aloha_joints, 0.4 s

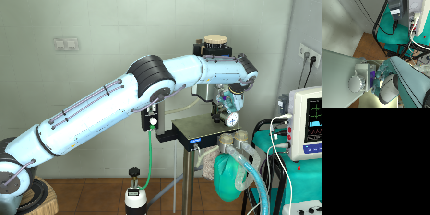R joints 36 57 38 56 -1 58 40, 953 -182 1244, -4 81 -58, 68 -40 -61, 0, tips 16 38 105, 18 58 107, 6 43 70, -10 41 62, -21 40 56. Torso joints 817. Camera -8 -804 1767, 64 63 -44, 70 -71 0
[0.629, 0.988, 0.661, 0.976, -0.018, 1.011, 0.705, 0.00, 0.016, 0.038, 0.105, 0.018, 0.058, 0.107, 0.006, 0.043, 0.070, -0.010, 0.041, 0.062, -0.021, 0.040, 0.056, 0.817]

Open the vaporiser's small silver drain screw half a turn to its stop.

[0.764, 0.882, 0.767, 1.349, -0.026, 0.447, 0.496, 0.01, 0.019, 0.047, 0.102, 0.020, 0.049, 0.103, 0.006, 0.043, 0.069, -0.010, 0.041, 0.060, -0.021, 0.040, 0.055, 0.817]
